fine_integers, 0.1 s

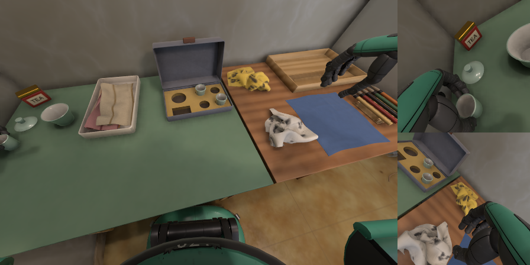R 433 -372 208, 0 0 -100, 93 37 0, 30, tips 15 24 124, 21 69 126, 4 70 125, -13 70 121, -28 72 109. L 428 609 43, -1 0 -100, -87 -49 1, 41, tips 15 -17 125, 24 -73 125, 6 -73 125, -10 -40 66, -22 -39 59. Base. Head -4 44. Camera 181 -6 423, 53 -5 -85, -7 -100 2
43261,-37237,20763,17626,25931,-18,3017,1472,2416,12410,2110,6911,12550,394,6955,12527,-1287,6992,12122,-2754,7180,10888,42803,60923,4269,27120,-15767,-59,4118,1474,-1686,12451,2395,-7309,12531,604,-7300,12525,-989,-3981,6585,-2154,-3880,5945,0,0,0,-687,7685

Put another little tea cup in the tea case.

43267,-37249,20756,17627,25932,-17,3050,1468,2415,12405,2104,6901,12584,391,6972,12533,-1291,6996,12119,-2746,7186,10885,42805,60924,4269,27121,-15767,-59,3773,1474,-1586,12451,2395,-6809,12531,604,-7400,12525,-993,-3977,6577,-2134,-3876,5952,8,7,1,-661,7675
